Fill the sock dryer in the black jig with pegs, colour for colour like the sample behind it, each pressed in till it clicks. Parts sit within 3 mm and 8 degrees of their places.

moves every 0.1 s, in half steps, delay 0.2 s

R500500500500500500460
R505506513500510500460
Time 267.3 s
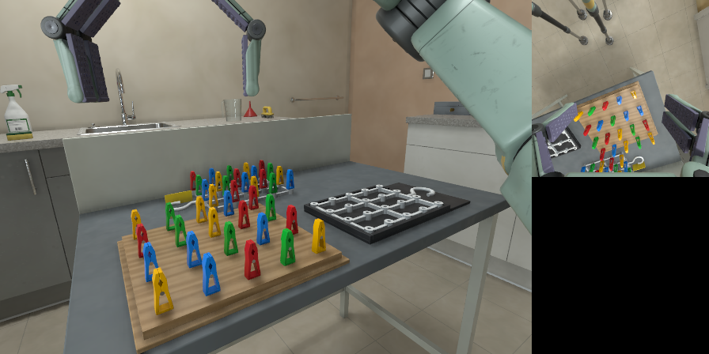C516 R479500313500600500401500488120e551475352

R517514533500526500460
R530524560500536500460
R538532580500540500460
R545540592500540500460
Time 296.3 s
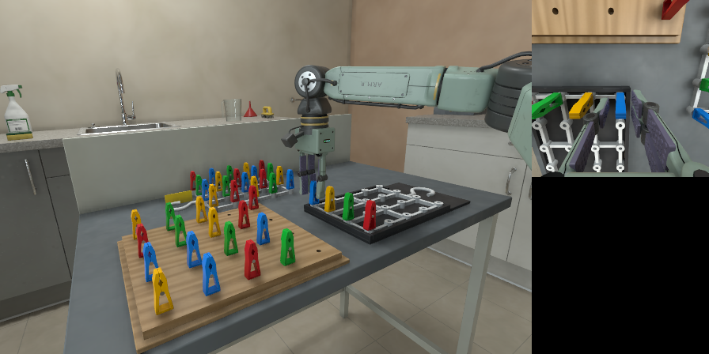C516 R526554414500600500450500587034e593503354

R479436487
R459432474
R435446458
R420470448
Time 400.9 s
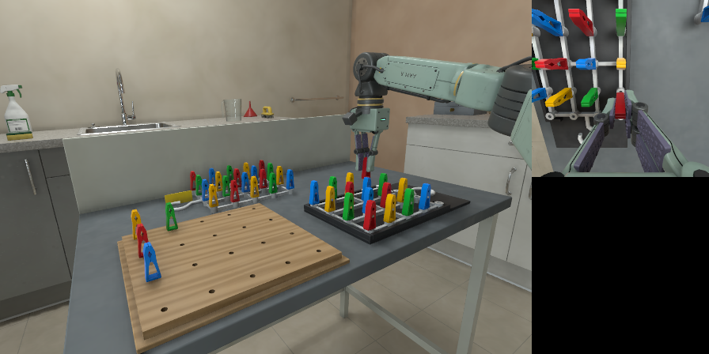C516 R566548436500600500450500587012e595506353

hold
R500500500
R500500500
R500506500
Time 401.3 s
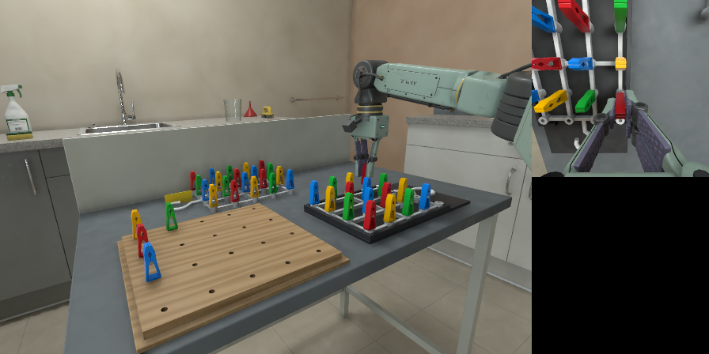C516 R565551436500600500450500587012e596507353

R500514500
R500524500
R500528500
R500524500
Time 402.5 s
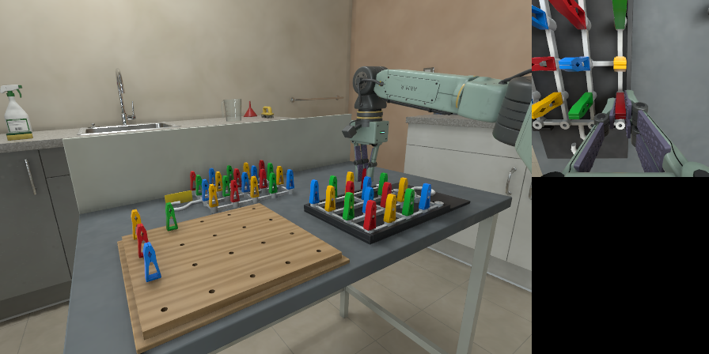C516 R565554436500600500450500587012e597509353

hold
R500502500
R500504500500500500521
R500504500
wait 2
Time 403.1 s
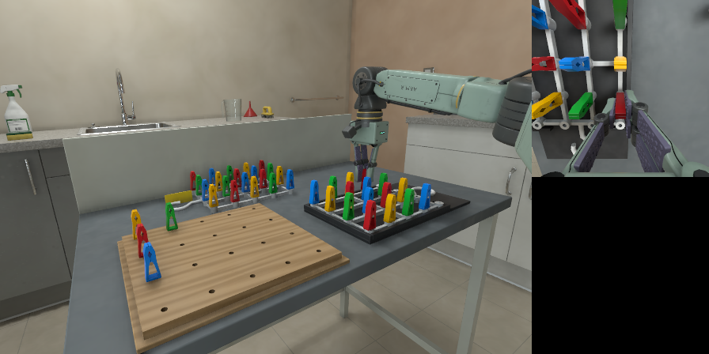C516 R565554436500600500450500587016e597509353

hold
hold
hold
hold
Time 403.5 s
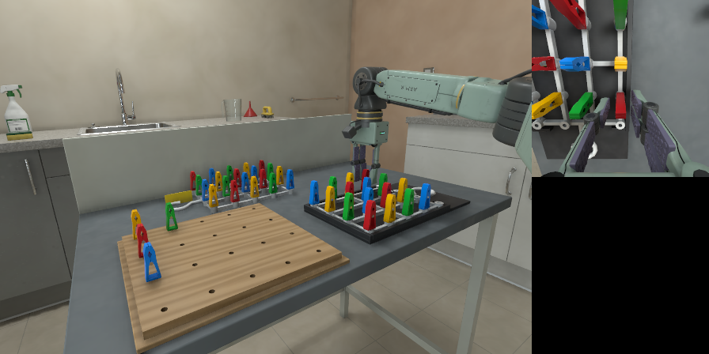C516 R565554436500600500450500587033e597509353

R500476500
R494452498
R474432485
R450430469
R426450455
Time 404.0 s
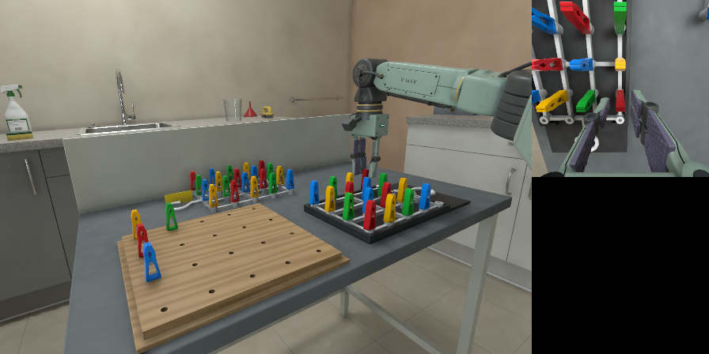C516 R565548436500600500450500587033e596507353

R412474447
R405492442
R405498442
R401500440
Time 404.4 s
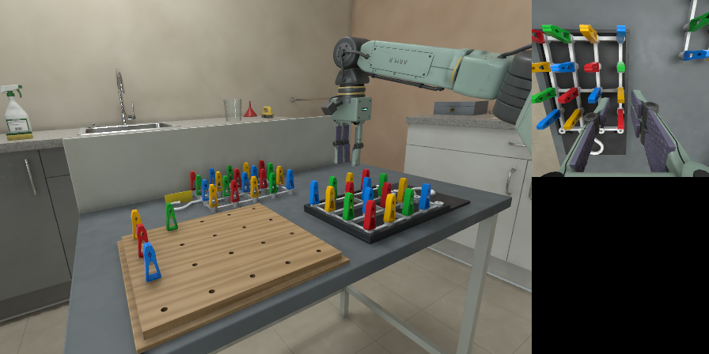C516 R548539426500600501450500587033e595501352

R401500440
R405502442
R405500442
R403500441
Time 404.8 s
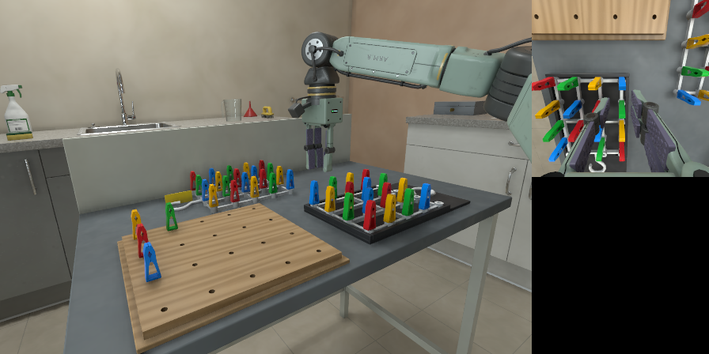C516 R528539414500600501450500587033e592500353

R405500442
R403500441
R403500441
R403500441
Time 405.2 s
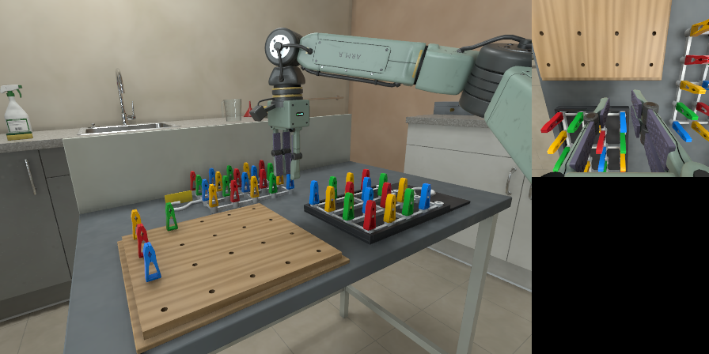C516 R508539401500600500450500587033e585498356

R405500442
R403500441
R403500441
R403500441
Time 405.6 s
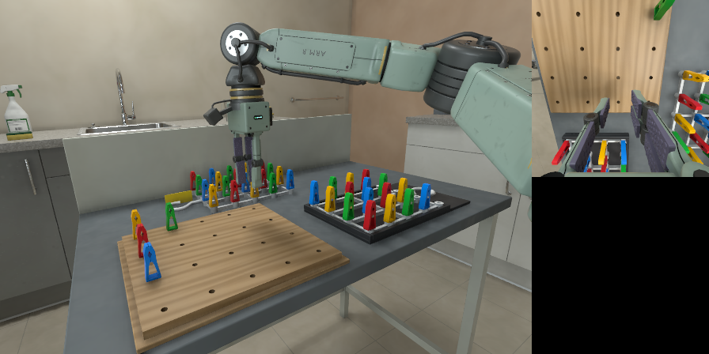C516 R485539387500600500450500587033e569495360

R404500444
R403500441
R407500443
R407504443
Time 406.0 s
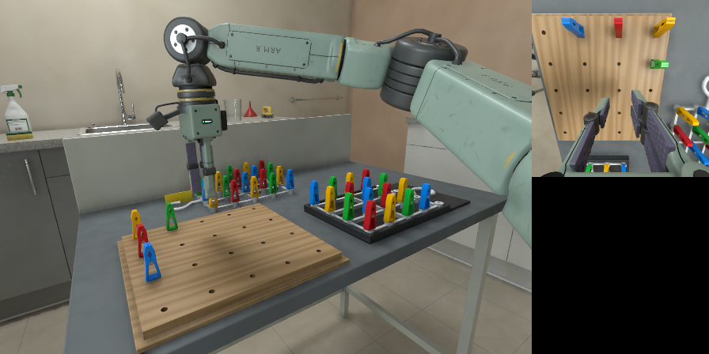C516 R467539376500600500450500587033e556494361

R410508446
R427516457
R453520472
R479514487
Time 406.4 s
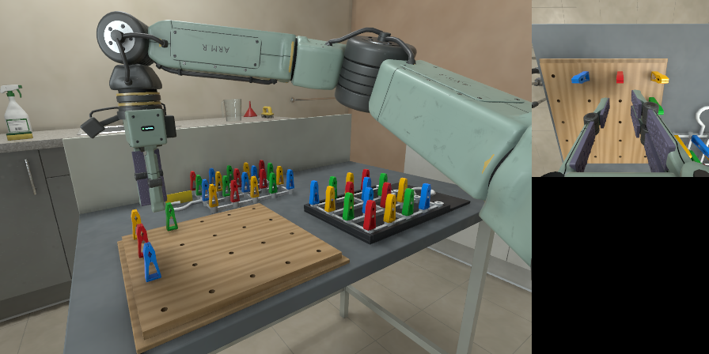C516 R447540364501600500450500587033e538493360

hold
hold
hold
hold
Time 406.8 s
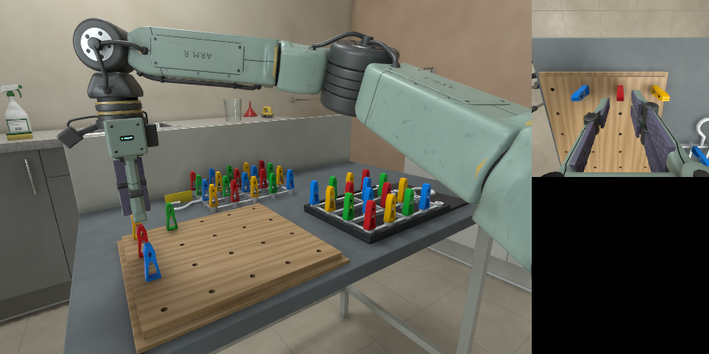C516 R443542362500600500450500587033e532494359

R500524500
R499546497
R498560499
R500552500499500502474
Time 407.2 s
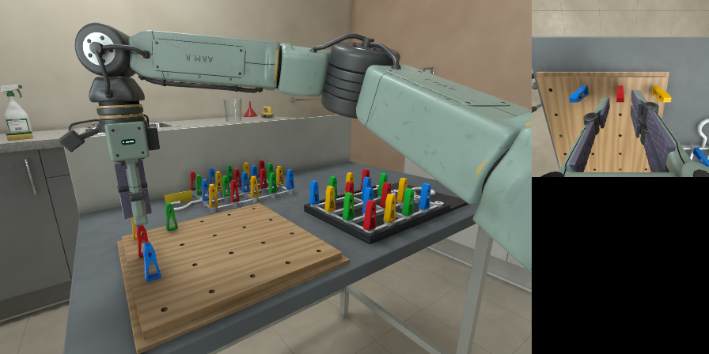C516 R443545362500600500450500587033e533495359

R500536500
R500518500
hold
R500502500
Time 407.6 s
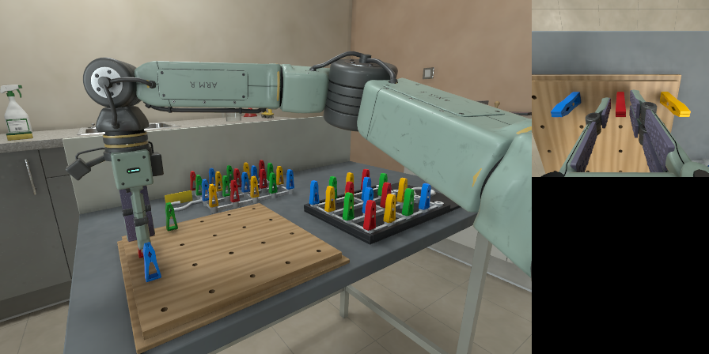C516 R443555362499600500450500587026e533500361

R500500500500500500492
hold
hold
hold
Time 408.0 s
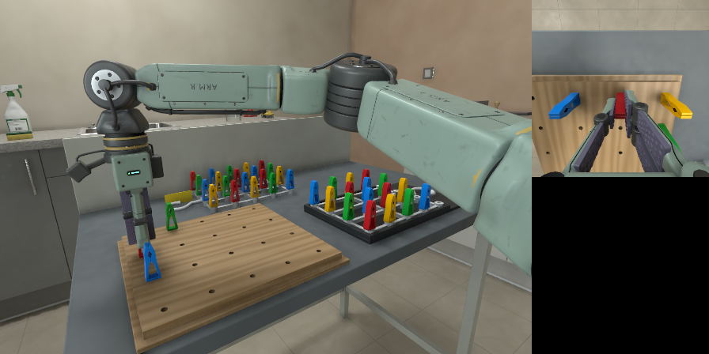C516 R443555362499600500450500587012e533501361

R500476500
R504450502
R517420505
R537412511
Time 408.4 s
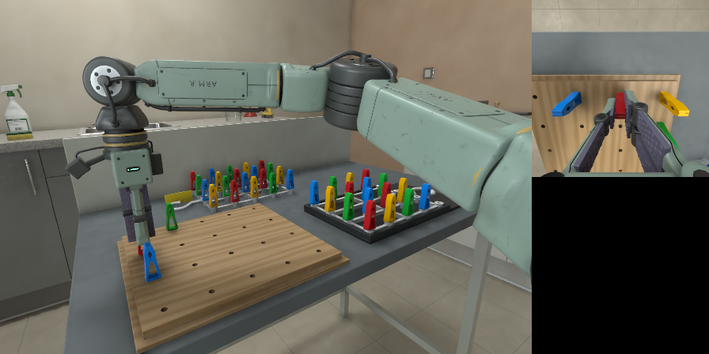C516 R443552362499600500450500587012e533500361

R563422519
R585442524
R599468527
R608484531
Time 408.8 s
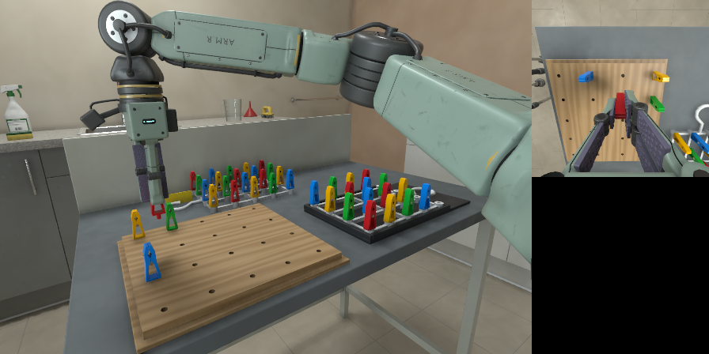C516 R453536365499600500450499587012e540492360

R608496531
R609500534e597514496
R607502533
R608502531
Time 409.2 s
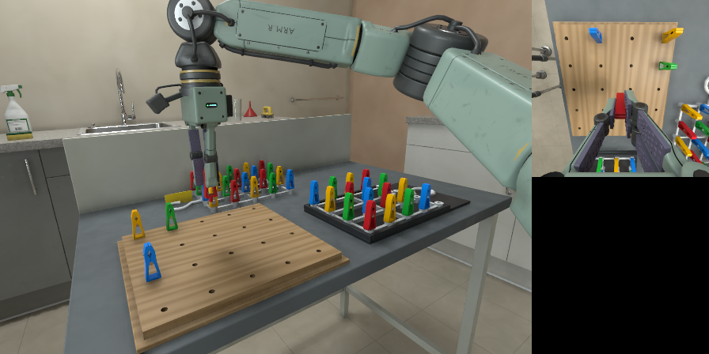C516 R475532371499600500450499587012e561491359

R608502531
R606500532
R609502534
R608500531e578496458
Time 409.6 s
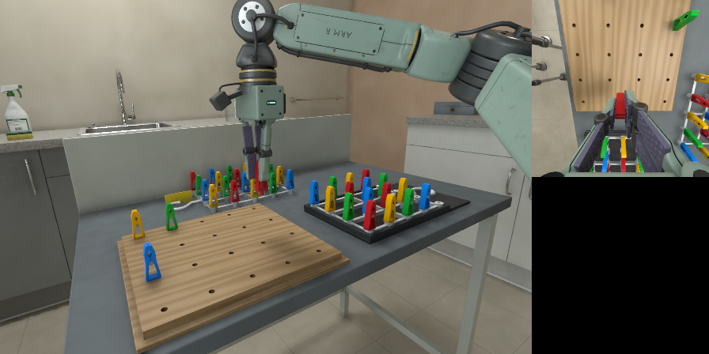C516 R498532378499600500450499587012e581494356

R608500531e577486449
R608500531e569494453
R607500533501500498500
R609500534
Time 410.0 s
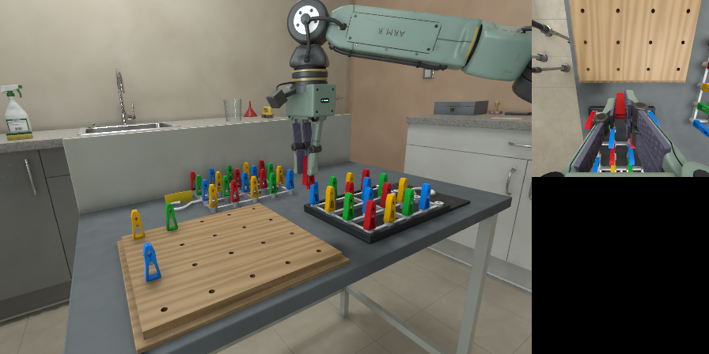C516 R521532384499600500450500587012e598494348

R608500531e552488448
R606500530e545482447
R606498530
R610500532
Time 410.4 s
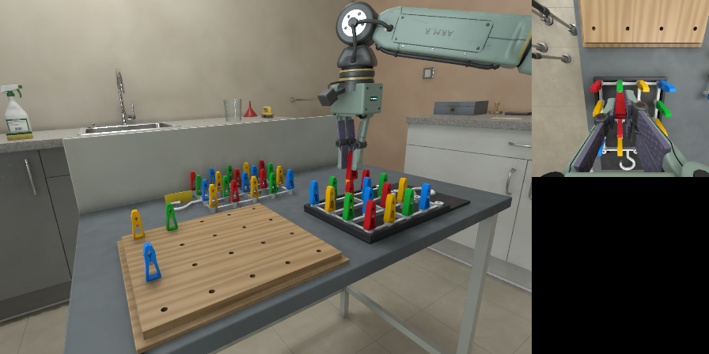C516 R544533391499600500450500587012e611495338

R609502534
R608500531
R606502530e518484466
R607506533e515480469
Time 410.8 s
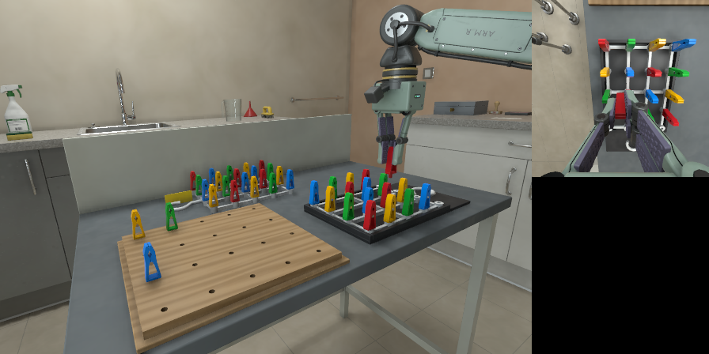C516 R567532398499600500450500587012e619497330

R606514532
R598532529
R577560523
R548576515
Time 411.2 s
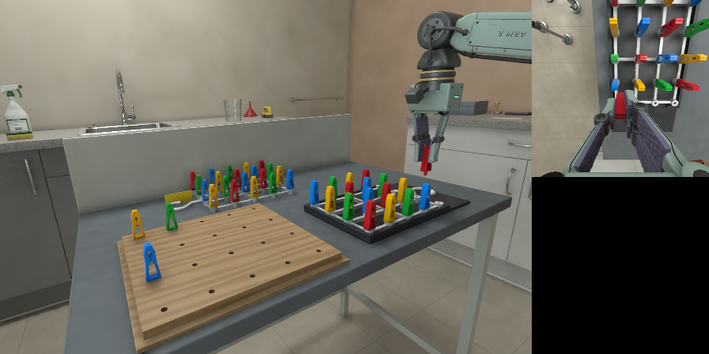C516 R590535405499600500450500587012e623495324

R523570507
R506550502
R498526499
hold
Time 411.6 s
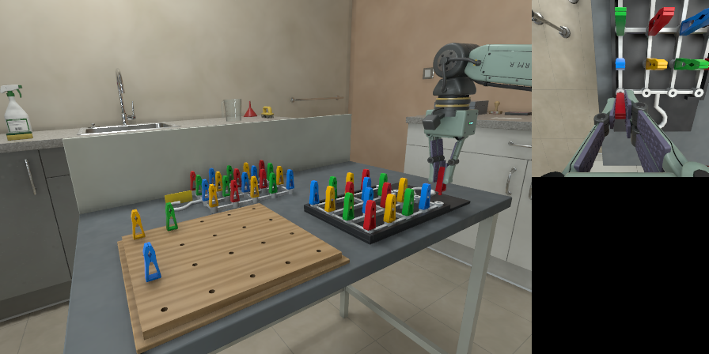C516 R599548407500600500450500587012e626503323

hold
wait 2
R502506501
R502514501
R502524501
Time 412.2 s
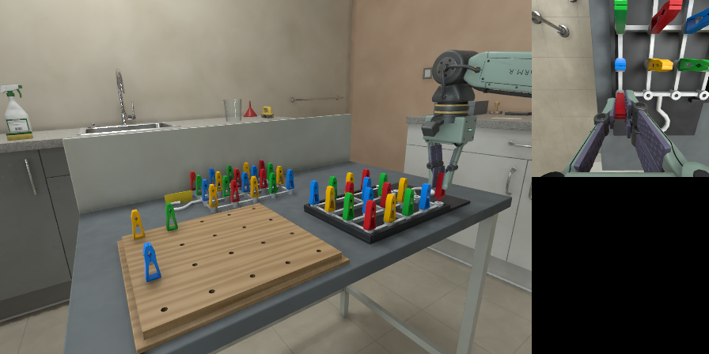C516 R599551407500600500450500587012e627504323

R500528500
R500524500
hold
R500504500
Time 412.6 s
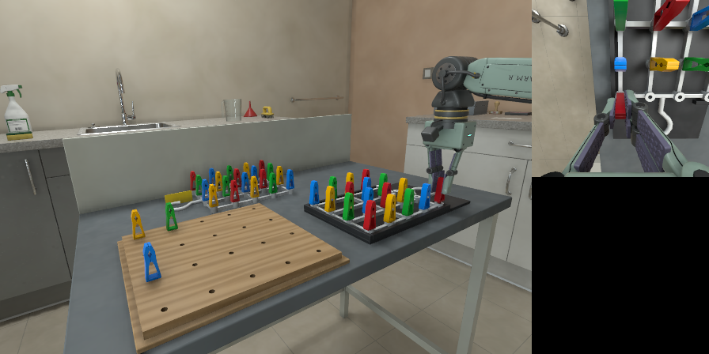C516 R599554407500600500450500587012e627506322

R500494500
hold
R500494500
hold
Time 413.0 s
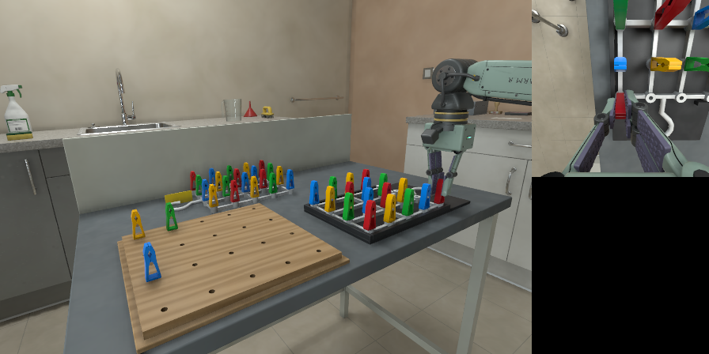C516 R599554408499600500450500587012e627506322

hold
R500502500
R500504500500500500522
hold
hold
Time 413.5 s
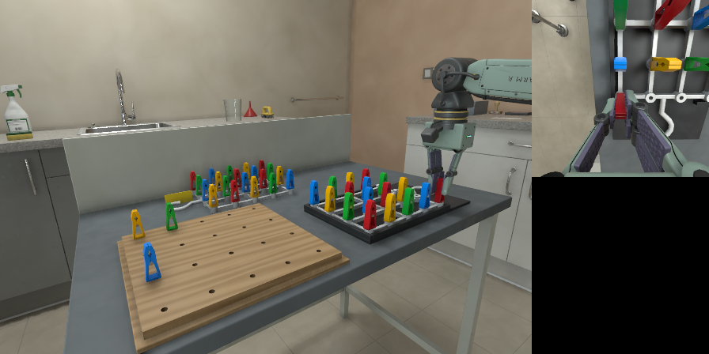C516 R599554408500600500450500587012e627506323

hold
hold
hold
hold
